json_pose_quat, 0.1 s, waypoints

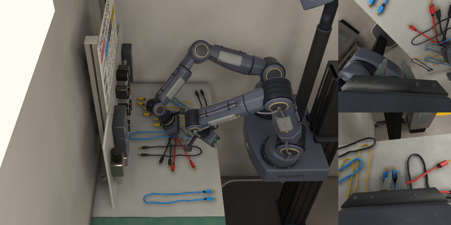R 450 -34 29, -59 2 -81, 2 100 0, 13. L 361 156 200, -35 -31 -88, 69 -72 -2, 39. Base. Camera 554 1254 1466, -2 -71 -71, -100 2 0
{"right": {"position": [0.450, -0.034, 0.029], "rotation": [0.311, -0.011, -0.950, -0.006], "gripper": 0.013}, "left": {"position": [0.361, 0.156, 0.200], "rotation": [0.079, 0.899, 0.364, -0.229], "gripper": 0.039}, "base": [0.000, 0.000, 0.000]}

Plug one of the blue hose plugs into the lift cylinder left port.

{"right": {"position": [0.452, -0.029, 0.085], "rotation": [0.307, -0.090, -0.947, -0.026], "gripper": 0.000}, "left": {"position": [0.365, 0.151, 0.194], "rotation": [0.083, 0.896, 0.369, -0.232]}, "base": [0.000, -0.001, -0.001]}
